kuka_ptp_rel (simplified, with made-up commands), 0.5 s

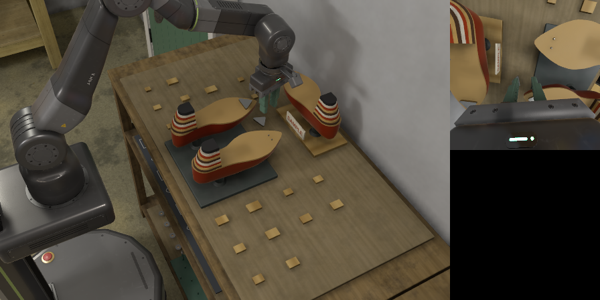R joints 4 44 66 0 70 72, 639 -103 998, 0 0 -100, -97 -25 0, 26. Torso joints 467. Base. Camera 106 -909 1919, 29 59 -76, 90 -44 0

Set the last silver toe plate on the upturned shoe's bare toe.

PTP_REL {A1 -1.72, A2 1.30, A3 -0.88, A4 -0.10, A5 -0.30, A6 -17.51}
GRIP(51.0)
